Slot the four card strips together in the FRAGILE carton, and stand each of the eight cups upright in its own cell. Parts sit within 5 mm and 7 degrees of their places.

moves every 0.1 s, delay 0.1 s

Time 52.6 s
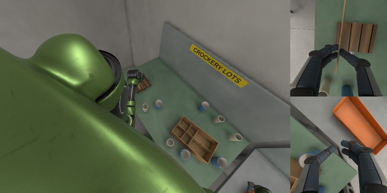C562 R649683195527595483486487402013t500484646i512514646m488515646e551654203 L482687391477595522584508554000t500508644i512494646m488494646e471654285

L554489435500514500500
L556496433499515500500
L556499433499515500500
L556500433499515500500
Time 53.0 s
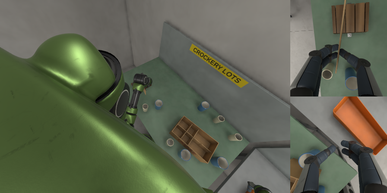C562 R649683196527595483486487402013t500484646i512514646m488515646e551654203 L499682372479594525591509541000t500508644i512494646m488494646e468654273

L556501433499515500500
L557500433500516500500
L557500433499516500500
L557501432499516499500
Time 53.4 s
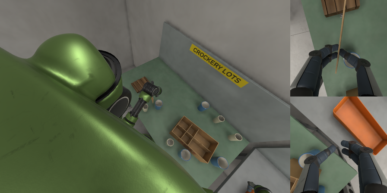C562 R649683196527595483486487402013t500484646i512514646m488515646e551654203 L517681351482594528596511526000t500508644i512494646m488494646e458652267

L557501433499515499500
L557501432499515499500
L558501433499515500500
L558500432499515500500
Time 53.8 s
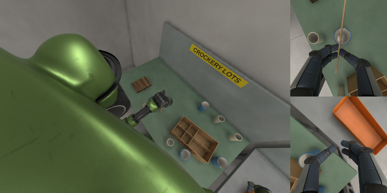C562 R649683196527595483486487402013t500484646i512514646m488515646e551654203 L535682331487594530599511510000t500508644i512494646m488494646e453652273

L558501432499516500500
L558500432499516500500
L558500432499516500500t500481490
L558500432500515500500
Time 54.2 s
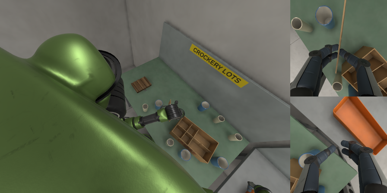C562 R649683196527595483486487402013t500484646i512514646m488515646e551654203 L554682310491594532599512493000t500508644i512494646m488494646e460653281

L558500432500515500500
L558500432499515500500
L557500432499515500500
L557500432499515500500
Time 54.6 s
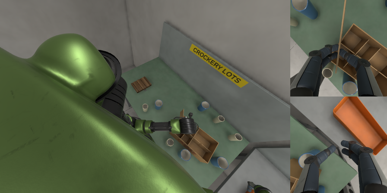C562 R649683196527595483486487402013t500484646i512514646m488515646e551654203 L572682290496594534597513477000t500508644i512494646m488494646e475654282

L557500432499516499500
L555499434499515499500
L553499438499515499500
L545499446500512500500
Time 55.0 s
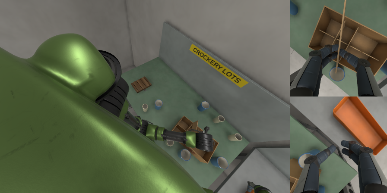C562 R649683196527595483486487402013t500484646i512514646m488515646e551654203 L590682269501594534591513462000t500508644i512494646m488494646e493651277

L536499457500510500500
L522499473
L511499486499504499500
hold
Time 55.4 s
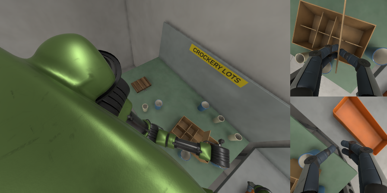C562 R649683196527595484486487402013t500484646i512514646m488515646e550654203 L603682254504594534586514451000t500508644i512494646m488494646e505647271

hold
hold
hold
L498504501499499499500
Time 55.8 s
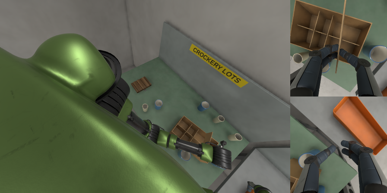C562 R649683196527595483486487402013t500484646i512514646m488515646e551654203 L605682253506594533586512450000t500508644i512494646m488494646e506646270

L497509502498498497500
L496515502498499497500
L496519502499502498500
L495523502500509499500
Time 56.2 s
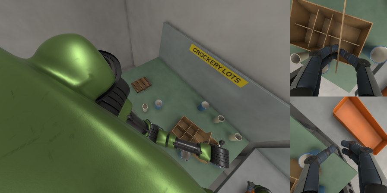C562 R649683196527595484486487402013t500484646i512514646m488515646e550654203 L604684253507595532586510451000t500508644i512494646m488494646e504647271

L494527503500514500500
L494530503500516499500
L494533503499514499500
L495534502499510500500
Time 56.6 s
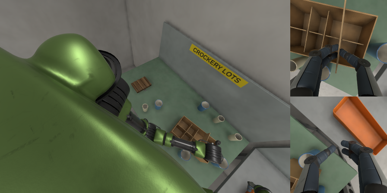C562 R649683196527595484486487402013t500484646i512514646m488515646e551654203 L603692254511595531580510441000t500508644i512494646m488494646e501649273

L497534502
L498532501
L498530500
L498523499
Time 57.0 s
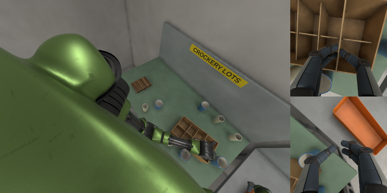C562 R649683196527595484486487402013t500484646i512514646m488515646e551654203 L603703254513595529575509434000t500508644i512494646m488494646e499649274

L498517499
L498510500
hold
Lt500482491m500516492
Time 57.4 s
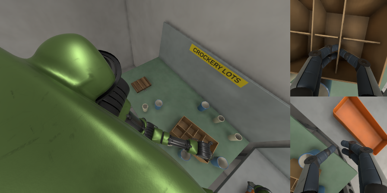C562 R649683196527595484486487402013t500484646i512514646m488515646e551654203 L602710254513595529575509434000t500508644i512494646m488494646e499649274

L499500500
hold
hold
R496500511501499498500 Lt500491496i500509496m500508496
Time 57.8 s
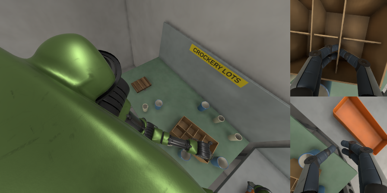C562 R649683196527595484486487402013t500484646i512514646m488515646e551654203 L603710254514595529575509434000t500508644i512494646m488494646e499649274

R493501523503498497500 L499501500t500499500i500501500m500501500
R488503540506497496500 Lt500501500i500499500m500499500
R484505553508496496500 L498499501t500503500i500497500m500498500
R481510564506496498500 L498493501t500504500i500496500m500497500
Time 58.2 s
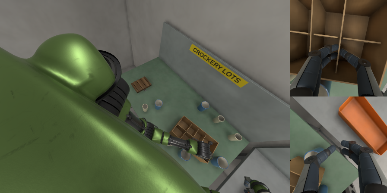C562 R647684204530595487488491401013t500484646i512514646m488515646e547654204 L603710254514595529575509434000t500510644i512492647m488492646e499649274

R480515569503496502500 L498483501m500496500
R481519570496497507500 L496470504500500499500i500495500m500496500
R483522566489499512500 L491460510499500499500t500501500m500497500
R486521557485500513500 L479462527496501497500t500502501m500497500
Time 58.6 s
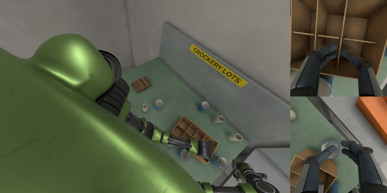C562 R642689224527596489491491401013t500484646i512514646m488515646e541654203 L602705255514595529575509434008t500513645i512488646m488488646e498650274

R489518546485500512500 L465468546494502495500
R492511529489500508500 L453479562492503494500
R494505516 L446485570491503493500
L443490572492503494500t500501500
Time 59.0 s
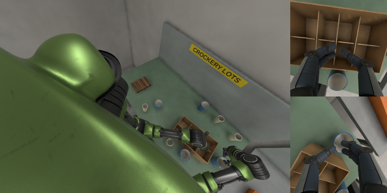C562 R638695238516595475493475403013t500484646i512514646m488515646e548654204 L592695268519596522574501432012t500515645i512486646m488486646e486653280

L443492572495502495500
R499499499 L444494571
L445496571502501500500
L446499571505500503500
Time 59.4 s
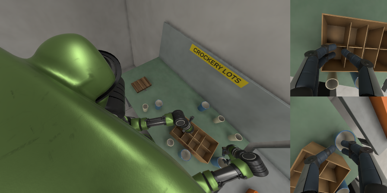C562 R638695238515595474494474404013t500484646i512514646m488515646e550654204 L575693291525596515572492431013t500516645i512486646m488486646e466654282

L447501571507500507500
L447502571508499511500
L447503571509499515500
L448504570508499518500
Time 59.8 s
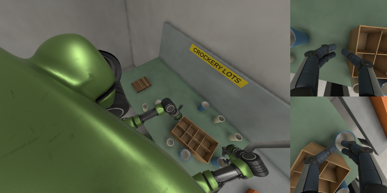C562 R638695238515595474494475404013t500484646i512514646m488515646e550654204 L559693313518596521572501430013t500516645i512486646m488486646e459653277

L450505567507499520500
L456505558505498518500
L464504547504498516500
L476503530
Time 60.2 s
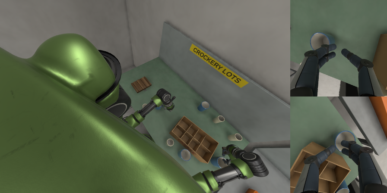C562 R638695238515595474494475404013t500484646i512514646m488515646e550654204 L543695333500596527570519432013t500516645i512486646m488486646e464654277

L487501516
hold
hold
L499500500501500501500
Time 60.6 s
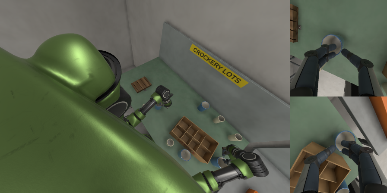C562 R638695238515595474494475404013t500484646i512514646m488515646e550654204 L539695339494596529570525433013t500516645i512486646m488486646e466654278

hold
hold
R500506499t500497500i500503500m500503500
R500513499
